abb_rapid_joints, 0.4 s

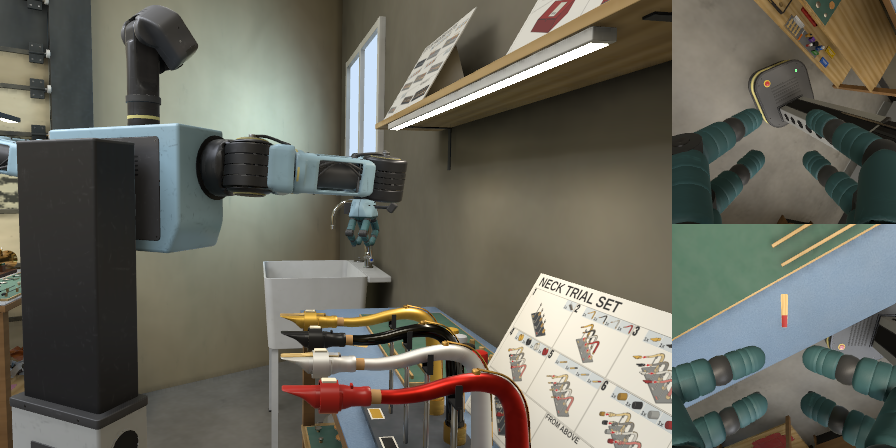R joints 84 48 -77 83 85 -98 -150, 542 -280 265, 0 0 -100, -100 -5 0, 22, tips 19 -19 109, 19 19 109, -19 19 109, -19 -19 109. L joints 63 112 -64 105 -51 94 -114, 300 449 316, -3 -49 -87, -32 -82 47, 31, tips 18 23 131, 19 -24 131, -19 -23 131, -19 23 131. Torso joints 824. Base. Camera -720 -754 427, 91 40 -7, 40 -92 1
T_ROB_R: MoveAbsJ [83.9,48.5,-76.8,82.6,84.7,-97.8,-149.8], vmax, fine, tool0;
T_ROB_R: g_MoveTo 21.8;
T_ROB_R: Set_thumb [18.6,-18.9,109.2];
T_ROB_R: Set_index [18.6,19.1,109.2];
T_ROB_R: Set_middle [-18.6,19.1,109.4];
T_ROB_R: Set_ring [-18.6,-19.4,109.1];
T_ROB_L: MoveAbsJ [63.5,112.2,-63.5,104.7,-51.3,93.6,-113.8], vmax, fine, tool0;
T_ROB_L: g_MoveTo 30.8;
T_ROB_L: Set_thumb [18.3,23.4,130.9];
T_ROB_L: Set_index [18.6,-23.6,130.9];
T_ROB_L: Set_middle [-18.6,-23.2,131.1];
T_ROB_L: Set_ring [-18.6,23.1,130.6];
Set_torso [823.6];
Set_base [0.0,0.0,0.0];

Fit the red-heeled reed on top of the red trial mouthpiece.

T_ROB_R: MoveAbsJ [76.6,47.8,-79.0,82.9,80.9,-89.8,-149.3], vmax, fine, tool0;
T_ROB_R: g_MoveTo 21.7;
T_ROB_R: Set_thumb [18.6,-18.9,109.3];
T_ROB_R: Set_index [18.6,19.1,109.3];
T_ROB_R: Set_middle [-18.6,19.1,109.5];
T_ROB_R: Set_ring [-18.6,-19.6,109.3];
T_ROB_L: MoveAbsJ [63.5,112.1,-63.5,104.7,-51.4,93.6,-113.7], vmax, fine, tool0;
T_ROB_L: g_MoveTo 30.7;
T_ROB_L: Set_thumb [18.2,23.9,130.9];
T_ROB_L: Set_index [18.6,-23.8,130.8];
T_ROB_L: Set_middle [-18.6,-23.2,131.0];
T_ROB_L: Set_ring [-18.6,23.2,130.5];
